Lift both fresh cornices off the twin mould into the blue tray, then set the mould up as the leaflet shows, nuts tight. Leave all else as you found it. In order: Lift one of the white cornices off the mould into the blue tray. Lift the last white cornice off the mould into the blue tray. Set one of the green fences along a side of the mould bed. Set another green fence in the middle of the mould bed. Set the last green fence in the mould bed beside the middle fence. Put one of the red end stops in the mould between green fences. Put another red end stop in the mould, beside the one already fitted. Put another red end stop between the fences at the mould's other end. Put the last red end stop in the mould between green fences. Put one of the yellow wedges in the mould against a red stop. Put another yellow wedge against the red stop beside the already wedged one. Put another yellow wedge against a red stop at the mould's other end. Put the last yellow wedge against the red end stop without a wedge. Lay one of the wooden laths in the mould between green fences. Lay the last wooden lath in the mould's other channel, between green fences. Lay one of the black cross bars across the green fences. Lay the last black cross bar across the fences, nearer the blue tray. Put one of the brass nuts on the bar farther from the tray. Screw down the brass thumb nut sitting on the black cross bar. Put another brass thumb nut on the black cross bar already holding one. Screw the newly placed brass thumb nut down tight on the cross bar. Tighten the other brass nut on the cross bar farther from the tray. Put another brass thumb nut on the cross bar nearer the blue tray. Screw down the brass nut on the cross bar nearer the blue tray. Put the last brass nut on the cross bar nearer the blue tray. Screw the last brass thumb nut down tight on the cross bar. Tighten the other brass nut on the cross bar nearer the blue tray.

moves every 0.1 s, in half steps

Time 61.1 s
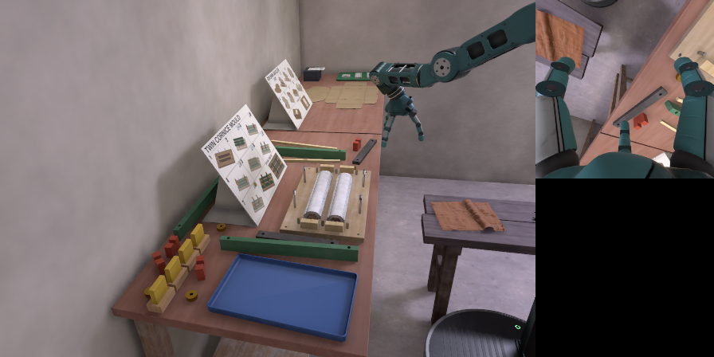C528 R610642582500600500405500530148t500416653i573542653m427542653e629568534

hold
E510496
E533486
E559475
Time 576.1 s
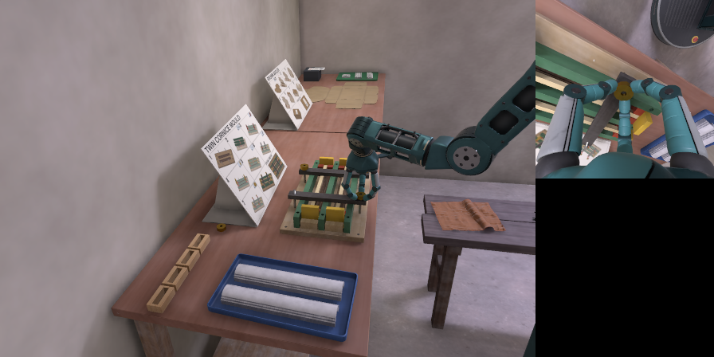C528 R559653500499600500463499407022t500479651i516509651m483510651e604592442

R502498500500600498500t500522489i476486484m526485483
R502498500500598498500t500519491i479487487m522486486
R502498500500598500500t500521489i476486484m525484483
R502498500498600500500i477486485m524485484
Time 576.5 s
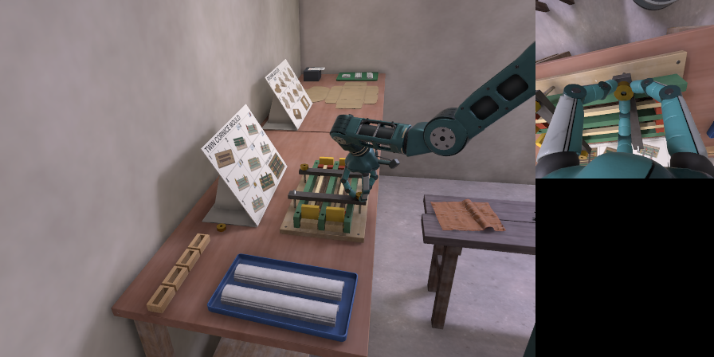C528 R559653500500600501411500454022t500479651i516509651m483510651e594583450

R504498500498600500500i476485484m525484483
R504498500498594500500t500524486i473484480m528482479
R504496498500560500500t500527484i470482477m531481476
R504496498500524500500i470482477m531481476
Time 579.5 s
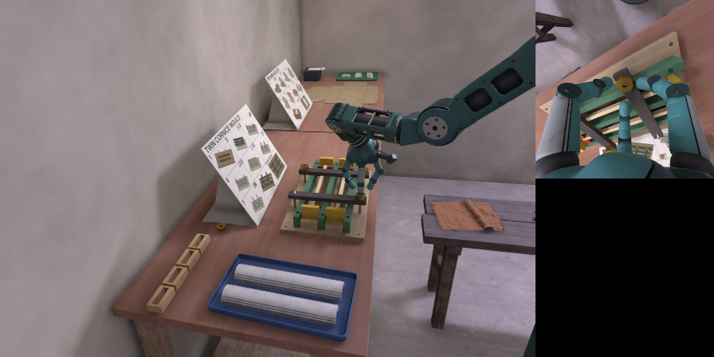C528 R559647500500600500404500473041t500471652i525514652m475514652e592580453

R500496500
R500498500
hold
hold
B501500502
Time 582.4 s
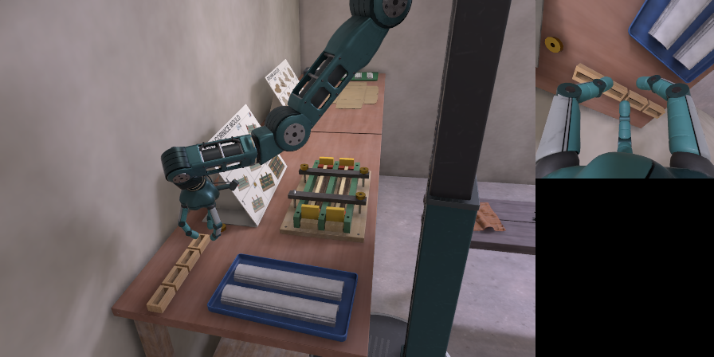C528 R446646454500600500478500402041t500471652i525514652m475514652e504580460

B527502539
R503498501 B522501529
B516501521
B509501512
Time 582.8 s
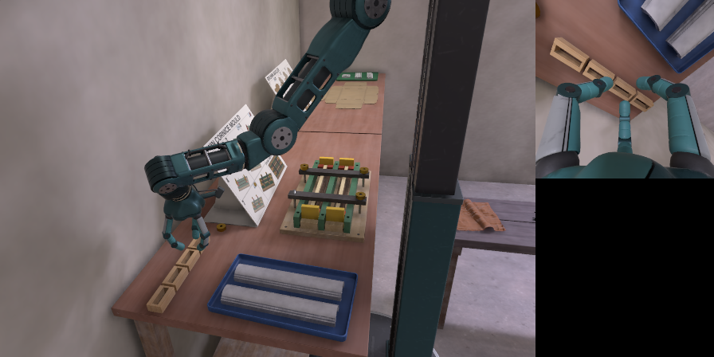C528 R440646445500600500487500401041t500471652i525514652m475514652e496580456

R501500504
hold
R504498501
hold
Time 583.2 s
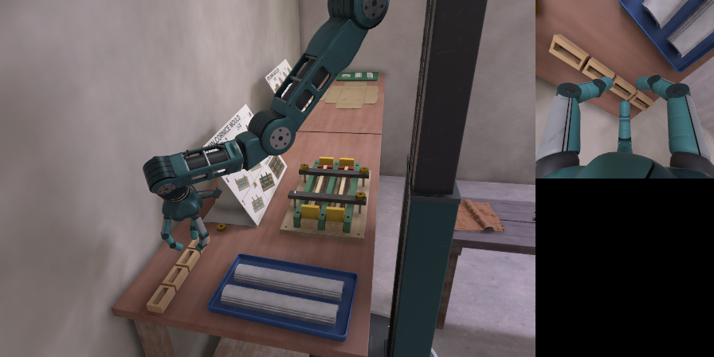C528 R439646445500600500488500401041t500471652i525514652m475514652e496580456

hold
hold
hold
hold
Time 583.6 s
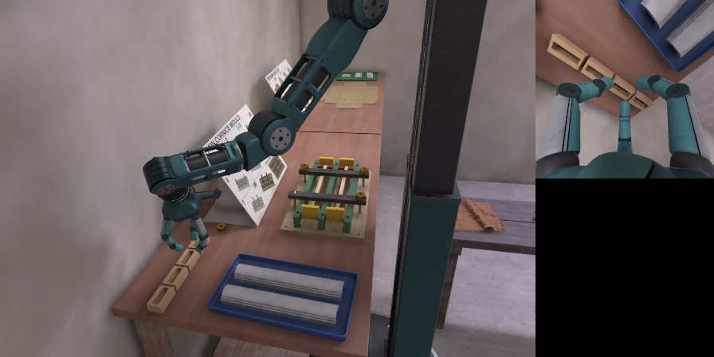C528 R439646444500600500488500401041t500471652i525514652m475514652e496580456

hold
R503500508 B500500500
R505504520
R508512548502500499500
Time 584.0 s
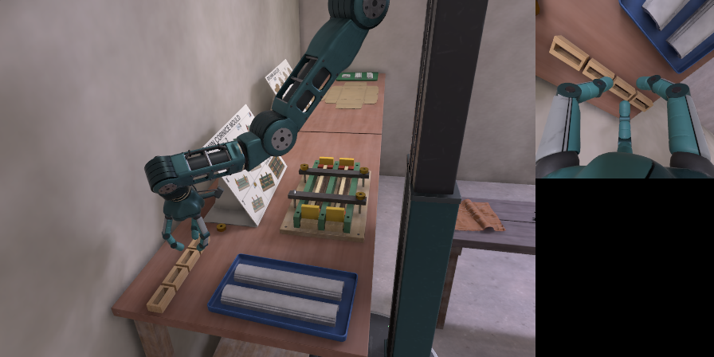C528 R440646446500600500488500401041t500471652i525514652m475514652e497581457

R513518572504498499500
R519524591506498498500
R522528598506498498500
R521534601506500500500
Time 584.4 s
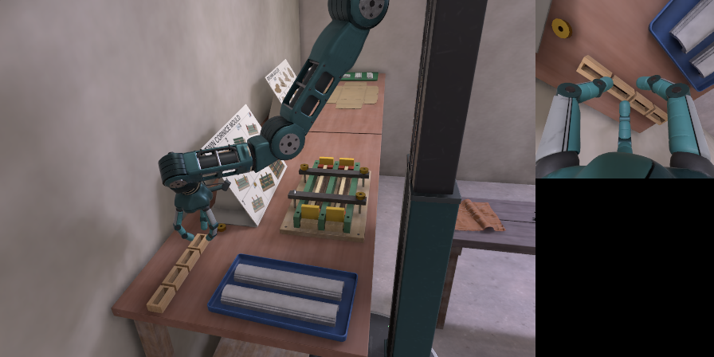C528 R444651463502600503489503401041t500471652i525514652m475514652e503588466

R520538599506500500500
R517538590
R515536578504498499500
R511526554
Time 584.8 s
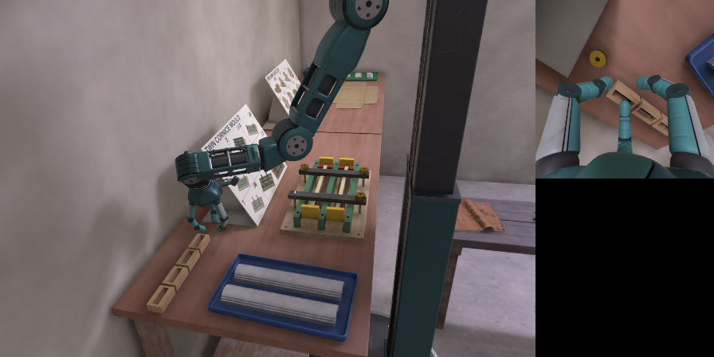C528 R447659482502600506490506401041t500471652i525514652m475514652e508593474

R507516531504500499500
R502504512
hold
hold
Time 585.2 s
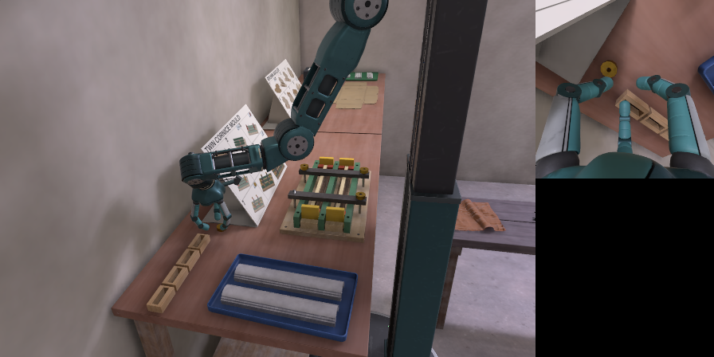C528 R448661486503600507490508401041t500471652i525514652m475514652e509593475

hold
Rt500494500i497498500m504498500
hold
hold
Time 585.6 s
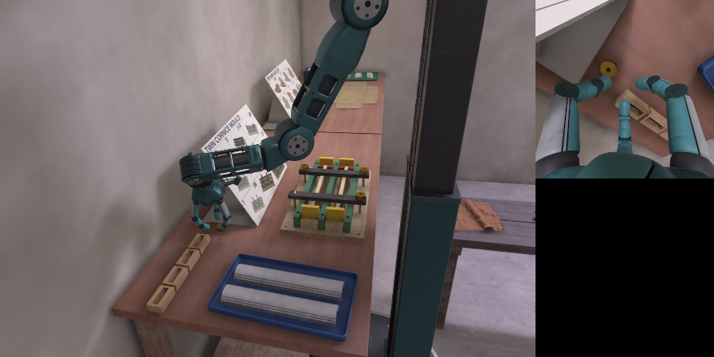C528 R448661486503600508490508401041t500469652i524514652m477513652e509593475

hold
hold
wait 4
R501502502
R500504506
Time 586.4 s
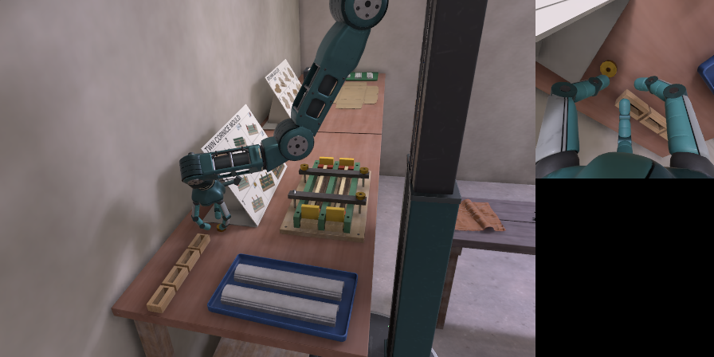C528 R448661486503600507490508401039t500465652i522513652m479512652e509593475

R502508512
R502510518
R504514522503500501500
R504516522
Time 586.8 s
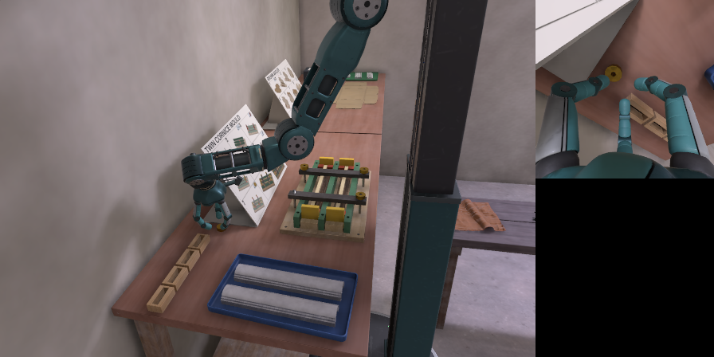C528 R448662489503600508490508401039t500465652i522513652m479512652e509594477

R505518520
R504518518500502500500
R503520514
R501520510500500500500
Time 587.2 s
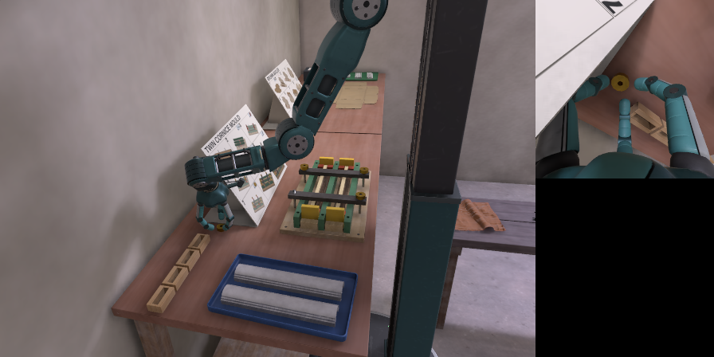C528 R449667493502600508489509401039t500465652i522513652m479512652e509594478

R500518506
R501516504
R501510504
R501506502
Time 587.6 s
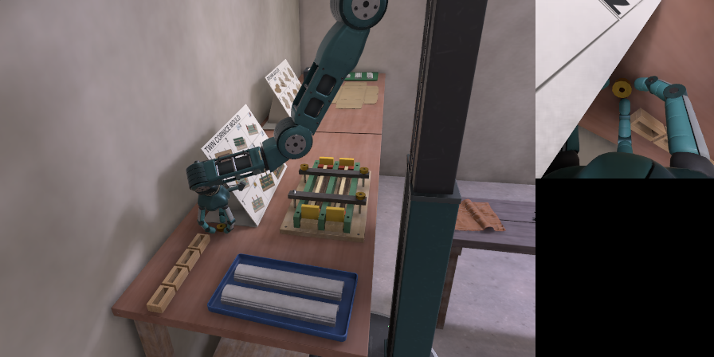C528 R450670494502600508489509401039t500465652i522513652m479512652e509594478

hold
hold
hold
Rt500511500i494496500m507496500
hold
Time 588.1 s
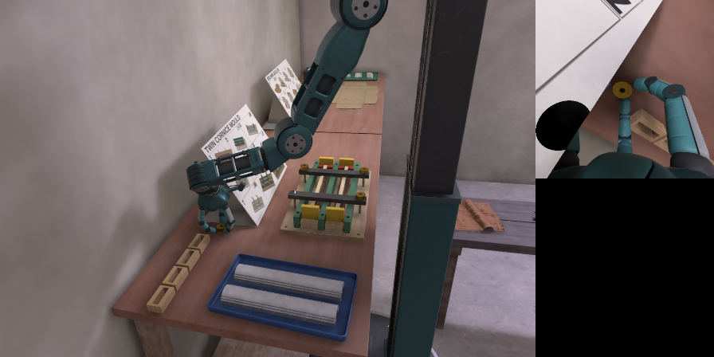C528 R450670494502600508489509401032t500470652i520511652m482511652e509593478

hold
Rm503498500
Rt500504500i497498500m502499500
Rt500506500i495497500m504498501
Rt500507499i494496499m505497500
Rt500508498i493496498m506497499
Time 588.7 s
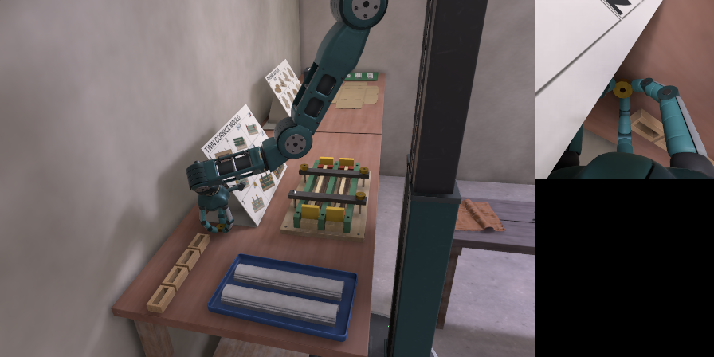C528 R450670494502600509489509401024t500476654i517510654m485508654e509593478

Rt500508496i492495496m506496497
Rt500509495i491495495m507496496
hold
hold
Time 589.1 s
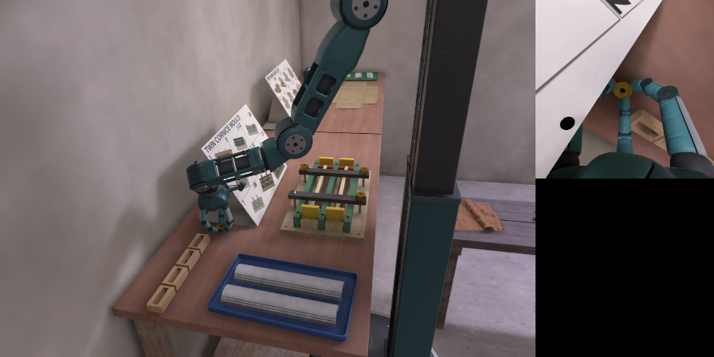C528 R449670494502600508489509401023t500476653i516509653m486508654e509593478

hold
hold
R500498500
R499494498
R498486494
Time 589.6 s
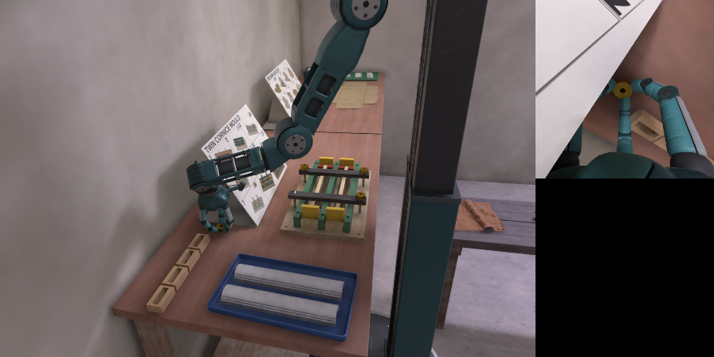C528 R450670494502600508489509401023t500476652i516509653m486508653e509594478

R497476491
R496468482
R497460473
R499454466
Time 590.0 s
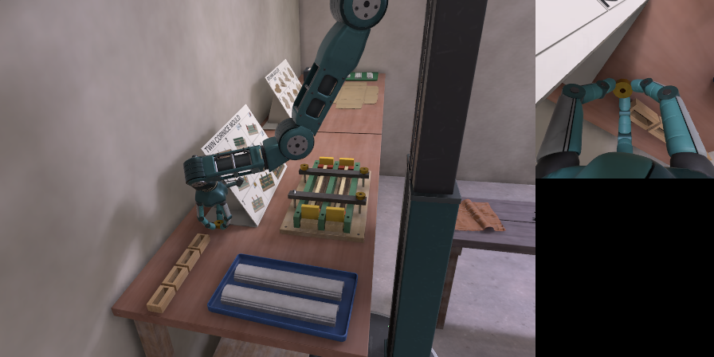C528 R449664491502600508489509401023t500476652i516509653m486508653e510594477

R504450463500496500500
R518448462500488500500
R536448464500480500500
R554450468500474500500
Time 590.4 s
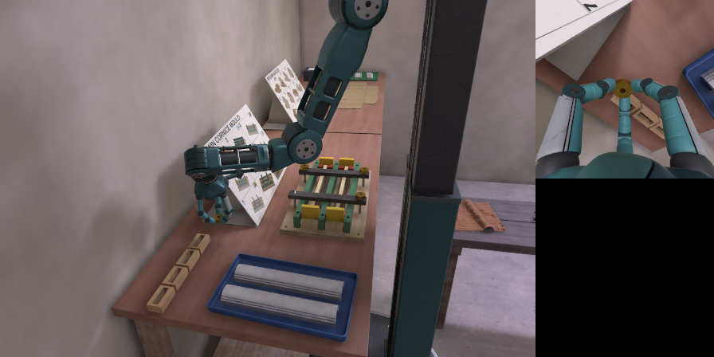C528 R452653483501600509497509400023t500476652i516509653m486508653e516596475

R564450471499468498500
R565454475499468498500
R558458477500472500500
R539472484500480500500
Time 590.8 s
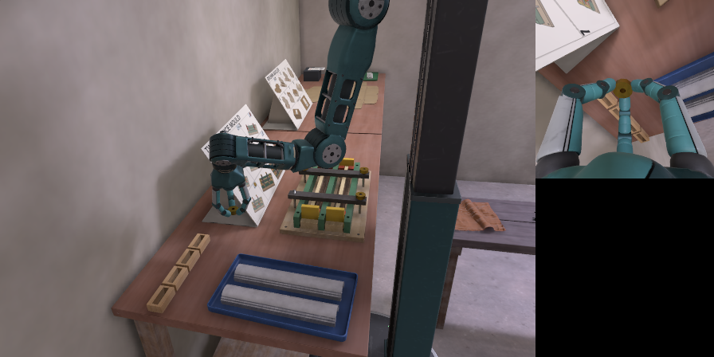C528 R465643477499600509518509402023t500476652i516509653m486508653e530601476

R520484491499488498500
hold
R502498499
R500500500500500500500
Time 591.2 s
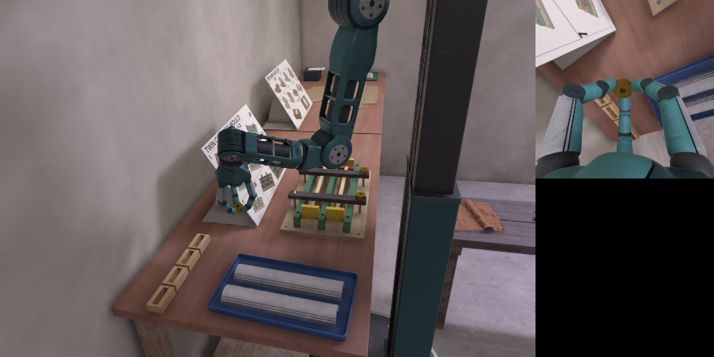C528 R468641476500600509524508403023t500476652i516509653m486508653e532602476

hold
hold
B494500495
B482500487
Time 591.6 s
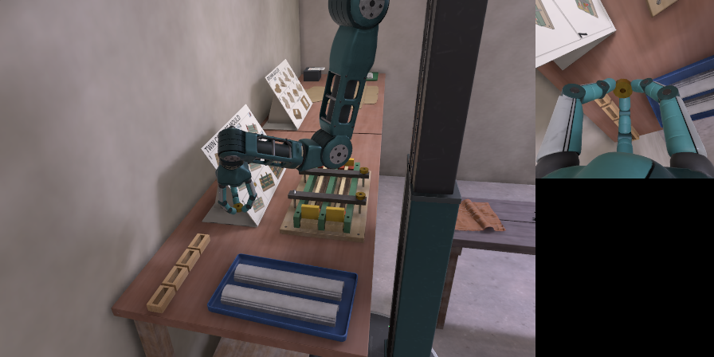C528 R468641477500600509523509403023t500476652i516509653m486508653e533602476

B469501478
B457501471
B447502465
R508496499 B439502459
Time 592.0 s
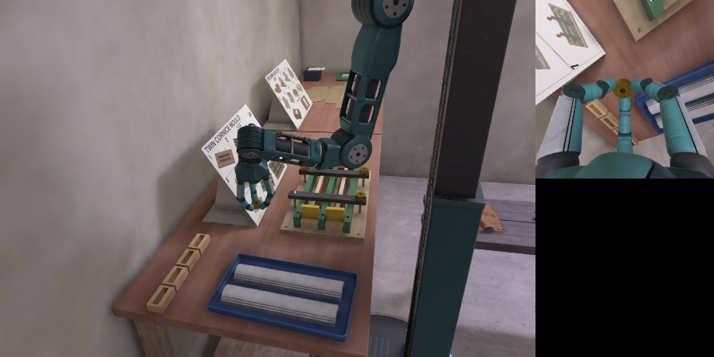C528 R481642479500600509517508402023t500476652i516509653m486508653e548602474

B435502454
B433503453
B433503452
B436503455
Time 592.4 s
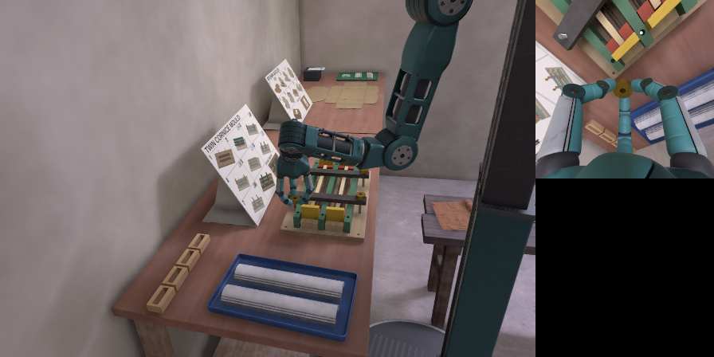C528 R511641482501600508502508400023t500476652i516509653m486508653e574602468

B442502460
B451502466
B461501473
B473501481
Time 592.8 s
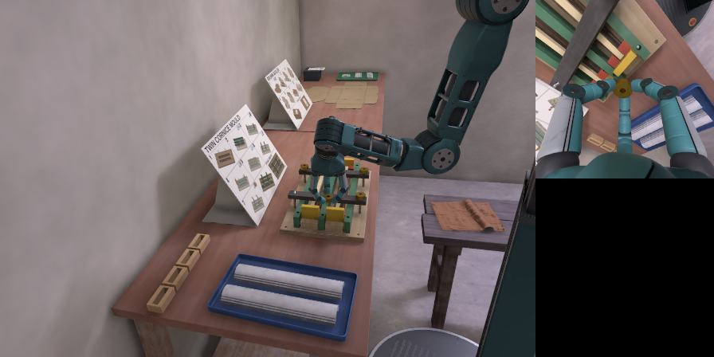C528 R532641481502600509492509401023t500476652i516509653m486508653e594602460

B486500490
R494502502
hold
hold
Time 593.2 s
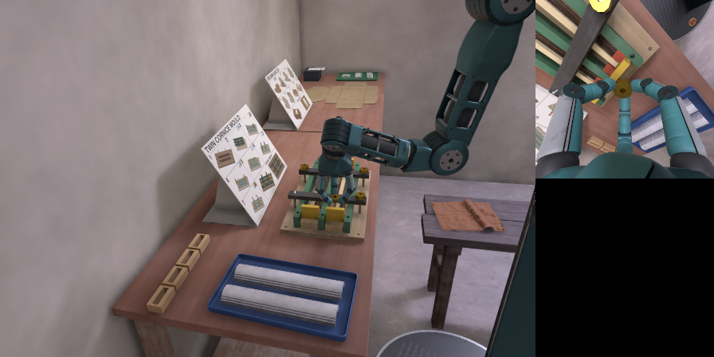C528 R536641480502600508490509401023t500476652i516509653m486508653e597602459

hold
hold
hold
hold
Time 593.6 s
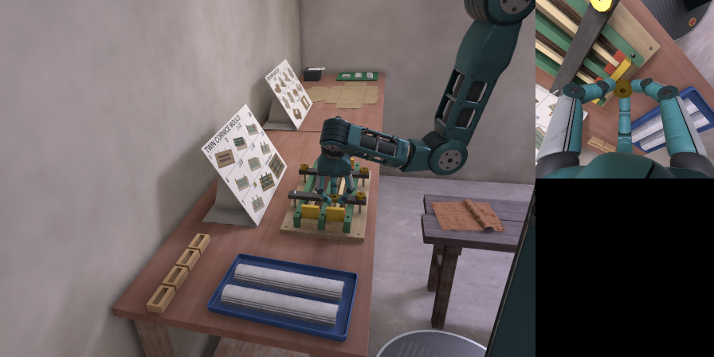C528 R536641480502600508490509401023t500476652i516509653m486508653e597602459

hold
hold
R497498503500498500500
R495496507500492500500
